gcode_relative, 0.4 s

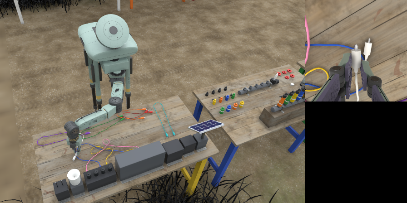R 700 -455 903, 0 0 -100, -49 -87 0, 14. Base. Camera 1762 -496 2399, -62 34 -71, 42 91 7

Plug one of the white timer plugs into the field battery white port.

G91 G1 X-5.3 Y0.5 Z33.7 A-0.3 B-0.5 C-0.5 S0.0
